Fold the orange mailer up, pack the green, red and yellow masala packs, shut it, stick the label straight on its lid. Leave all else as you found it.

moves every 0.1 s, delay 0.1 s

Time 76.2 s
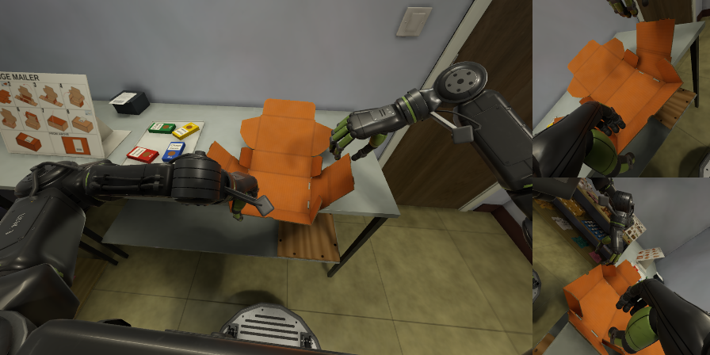C549 R552580342480597513402480497030t515525624i521568625m504571625r488572621l472574609e616568280 L490604314497600496465495406043t515482624i521424626m504424625r488423621l472421609e410572304 E506549

R500510526 L507509497503489498500
R501511526m500499500e485497516 L506510497502491499500
R501512525 L503510498502495499500
R501512522 L501510498502498499500
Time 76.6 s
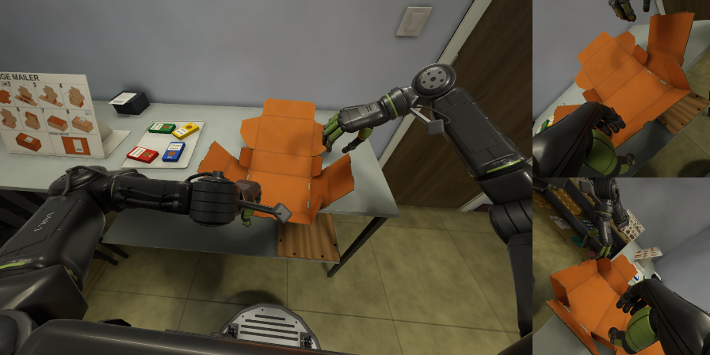C549 R552585354480597513402480497033t515523624i521571625m504571625r488572621l472574609e609568287 L493609314500600500480500402043t515482624i521424626m504424625r488423621l472421609e415577305 E506549

R499513517 L500511498502499500500
R498514512 L500510499
R498516507 L500509500501500500500
R496517503 L500507500
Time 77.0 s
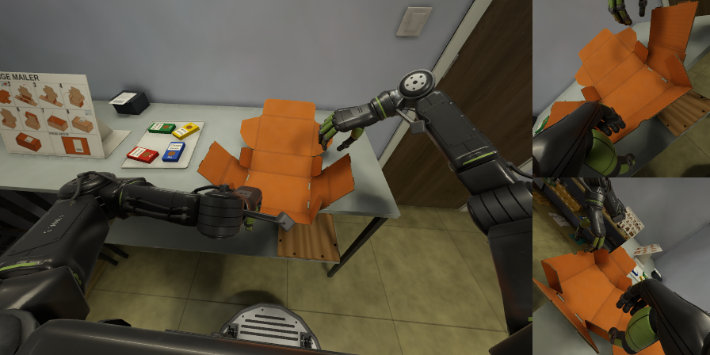C549 R552592361480597513402480497033t515523624i521571625m504571625r488572621l472574609e604569290 L494614314500600502482502402044t515482624i521424626m504424625r488423621l472421609e415580304 E506549

R496516501 L499504499501500499500e497499499
R496514501 L499502499
R497511500
R498507500500499500500
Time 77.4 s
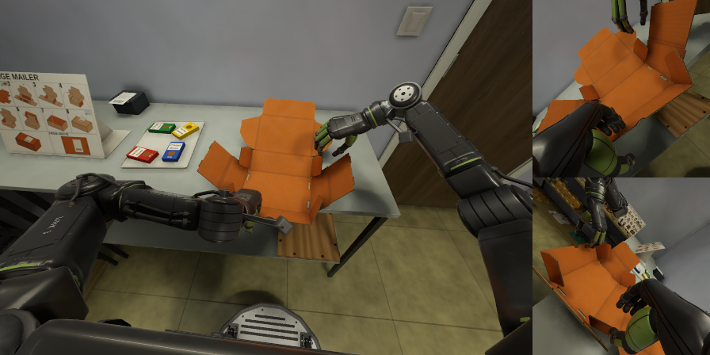C549 R551598362480597514402480497033t515523624i521571625m504571625r488572621l472574609e603572290 L494616314501600503482503402044t515482624i521424626m504424625r488423621l472421609e414580304 E506549

hold
R499499499
hold
hold
